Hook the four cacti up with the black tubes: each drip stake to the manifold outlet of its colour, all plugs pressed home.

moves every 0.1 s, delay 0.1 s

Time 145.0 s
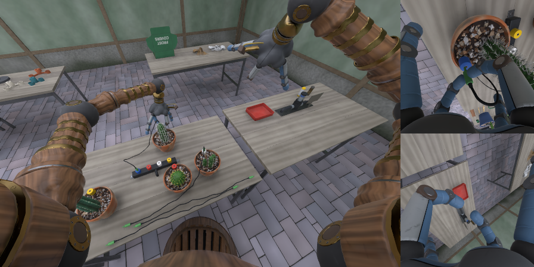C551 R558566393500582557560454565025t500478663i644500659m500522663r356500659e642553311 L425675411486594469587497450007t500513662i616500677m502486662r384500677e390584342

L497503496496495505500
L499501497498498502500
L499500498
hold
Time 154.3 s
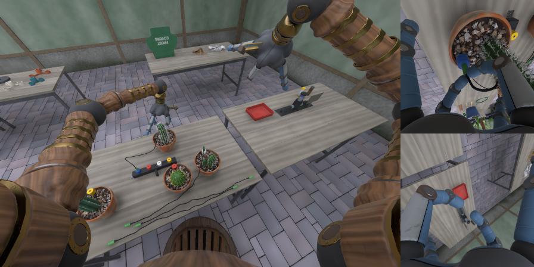C551 R558566394500582557560454565025t500478663i644500659m500522663r356500659e642553311 L424676410484593466590500456007t500513663i621500674m498486664r372500672e390584342

L497502500
Lt500480483i498500501m502530472
L497500501t500491494i500500501m501514490r499500499
L497497501t500501500i501500499m500499500r501500500
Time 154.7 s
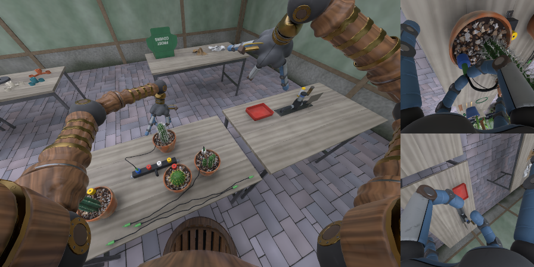C551 R558566394500582557560454565025t500478663i644500659m500522663r356500659e642553312 L424676410484593466590500456006t500513663i620500675m498487664r372500671e390584343

Li501500499
Lt500501499m500497500
Lt500500498m500496501
Lt500502497i502500499m500494500r493500496
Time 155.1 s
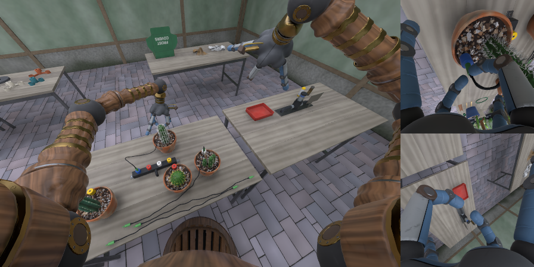C551 R558566394500582557560454565025t500478663i644500659m500522663r356500659e642553311 L424676410484593466590500456012t500517665i621500675m498486663r378500676e390584342

Lt500507497i512500493m501491500r484500490
Lt500507497i516500491r487500492
Lt500505500i516500490m502495500r485500489
Lt500499501i513500490m501499500r492500494
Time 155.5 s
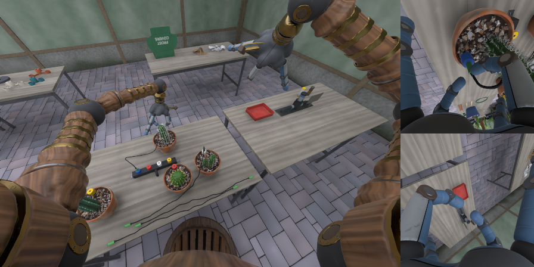C551 R558566393500582557560454565025t500478663i644500659m500522663r356500659e642553311 L424676410484593466590500456027t500524662i633500668m499477663r367500668e390584342

L500498499i510500492r492500493
L501496501r494500494
L503492506502501500500i504500497
L506486511504503499500i501500499r494500494
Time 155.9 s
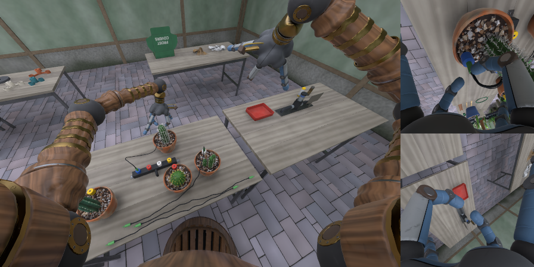C551 R558566393500582557560454565025t500478663i644500659m500522663r356500659e642553311 L424675411484593467590500456026t500522663i645500658m500477663r360500663e391583342

L507477513509507498500
L506468512516512496500
L499463503519514496500i502500498e459475481
L492463493519514497500e453476474
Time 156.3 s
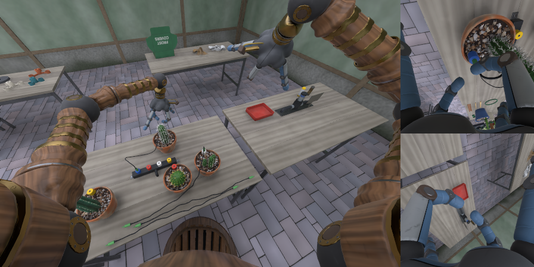C551 R558567393500582557560454565025t500478663i644500659m500522663r356500659e642553310 L427664417484598486583506445025t500522663i644500660m500477663r360500663e379574337

L488465486518513498500e454480471
L484467481518513499500e453481465
L481468478519513500500
L478474477521514501500
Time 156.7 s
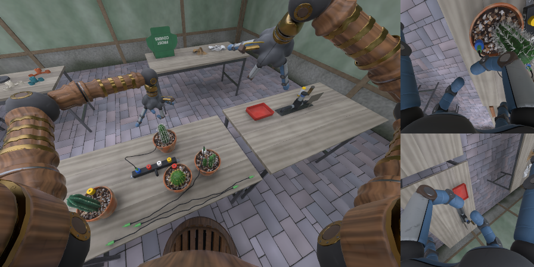C551 R558565394500582557560454565025t500478663i644500659m500522663r356500659e642552311 L421647412486597517571522433025t500522663i644500659m500477663r360500663e357564321

L477484476523515502500
L478495474521515504500
Re499501502 L480505472517514506500e470508453
L487510478511510505500e481509467
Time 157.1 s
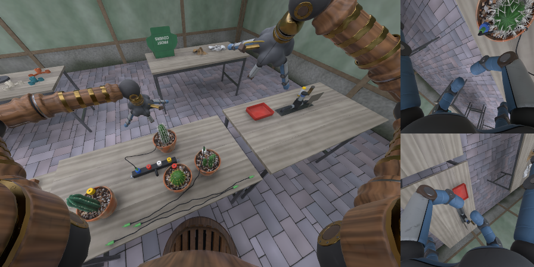C551 R558565394500582557560454565025t500478663i644500659m500522663r356500659e642553312 L412642403489586550553548430025t500522663i644500659m500477663r360500663e340565298

L493510485505506503500e490507482
L498507492
L500502497500500501500
hold
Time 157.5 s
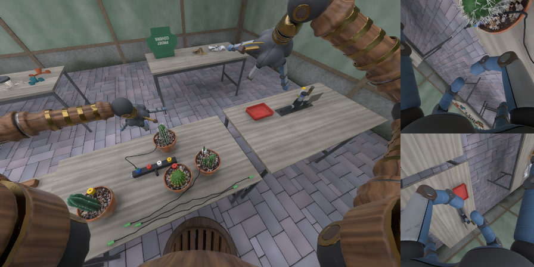C551 R558565394500582557560454565025t500478663i644500659m500522663r356500659e642553312 L409645398490581557545555430025t500522663i644500659m500477663r360500663e337566293

hold
L500499498
hold
B499502502
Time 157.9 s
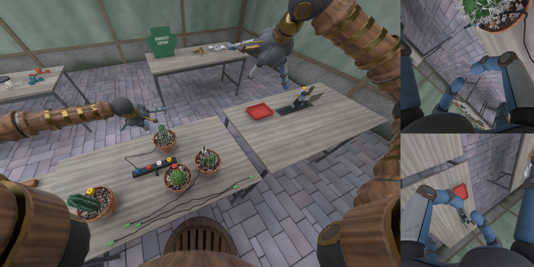C551 R558565394500582557560454565025t500478663i644500659m500522663r356500659e642553312 L409645398489581557545555430025t500522663i644500659m500477663r360500663e337567293

B494508510
B487518522
B479529535
B472538546
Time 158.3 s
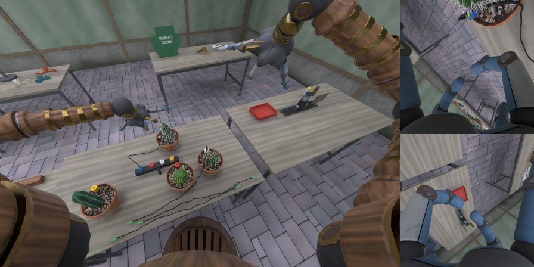C551 R557566393499582557561455566025t500478663i644500659m500522663r356500659e635553311 L408645397488582557545555430025t500522663i644500659m500477663r360500663e331566287

B466544554
B463548559
B461549561
B462548560
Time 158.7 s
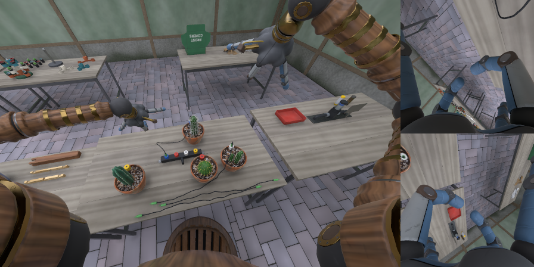C551 R558565393500582557560454565025t500478663i644500659m500522663r356500659e638553312 L409645397489581557546555430025t500522663i644500659m500477663r360500663e333566286

B465544557
B470538550
B476531540
B483523529
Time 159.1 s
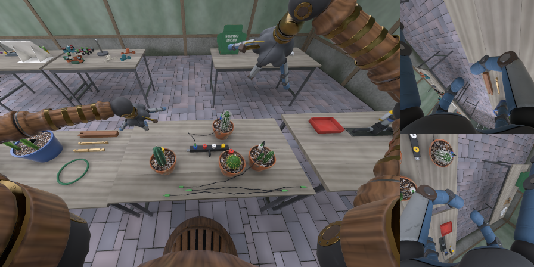C551 R558565394501582557560454565025t500478663i644500659m500522663r356500659e641553313 L410645398490581557546555430025t500522663i644500659m500477663r360500663e336567291

B491512516
hold
hold
hold
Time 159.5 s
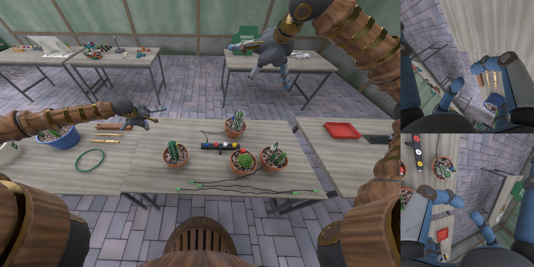C551 R559565395501582557560454565025t500478663i644500659m500522663r356500659e644553312 L410645399490581557545555430025t500522663i644500659m500477663r360500663e339567295

hold
hold
hold
hold
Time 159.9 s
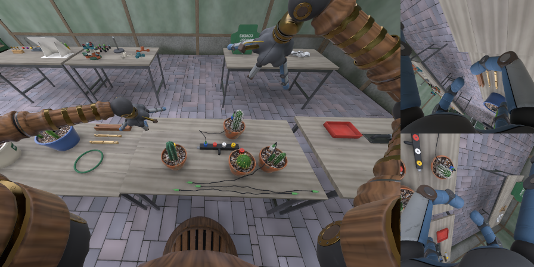C551 R558565394500582557560454565025t500478663i644500659m500522663r356500659e642553312 L409645398489581557545555430025t500522663i644500659m500477663r360500663e337567292

hold
hold
hold
R497502496500499500500
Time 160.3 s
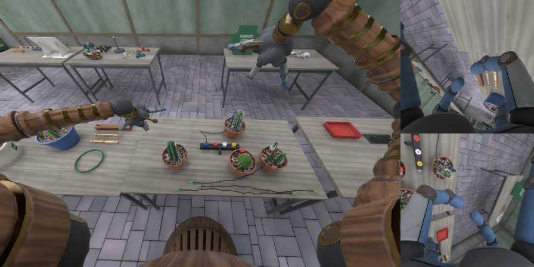C551 R558565394500582557560454565025t500478663i644500659m500522663r356500659e642553312 L409645398489581557545555430025t500522663i644500659m500477663r360500663e337567293

R490507493499498500500
R479518488499497500500
R469529485499496501500
R461537481499494502500e489521513
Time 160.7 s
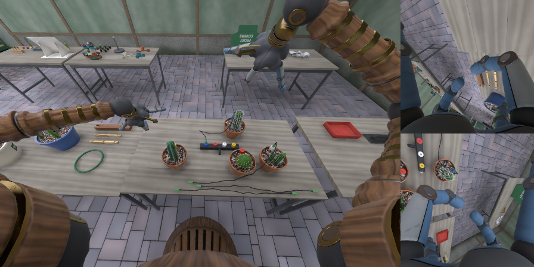C551 R551571391498583556558455568025t500478663i644500659m500522663r356500659e639557315 L409645398489581557545555430025t500522663i644500659m500477663r360500663e337567293

R457542478499493501500e487522515
R456544476499492501500e484524516 Le502501503
R456544475498492501500e483524516
R457544474498491501500e480526516
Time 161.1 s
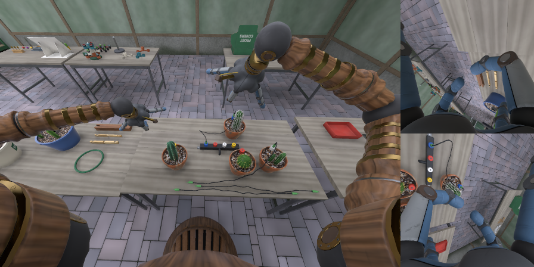C551 R532590382491583555551457574025t500478663i644500659m500522663r356500659e633567322 L409646398489581557545555430025t500522663i644500659m500477663r360500663e337567293

R458543473498490500500e481524515
R460544471497490499500
R462543469496491499500
R464544467495491498500e475522515
